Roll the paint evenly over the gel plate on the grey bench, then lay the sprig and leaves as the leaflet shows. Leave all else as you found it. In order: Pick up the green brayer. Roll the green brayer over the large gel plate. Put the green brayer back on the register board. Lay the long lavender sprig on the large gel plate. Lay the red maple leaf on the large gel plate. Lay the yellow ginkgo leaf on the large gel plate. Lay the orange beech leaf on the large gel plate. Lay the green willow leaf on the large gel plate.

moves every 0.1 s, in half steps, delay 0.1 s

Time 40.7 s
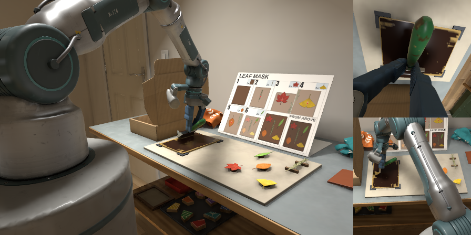C514 R508578507485599503414488450014e482455439

hold
hold
hold
R522500469501498498490
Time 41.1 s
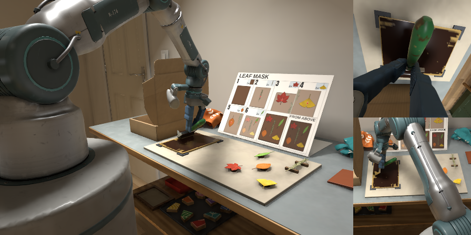C514 R508578507484599503414488450014e482455439

R543502443501496498500
R551502434
R547502439
R546500441
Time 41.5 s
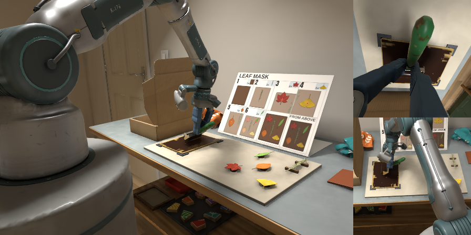C514 R517579495484599503415488448013e488451433

R546500441
R546500441
R542500445
R525500465
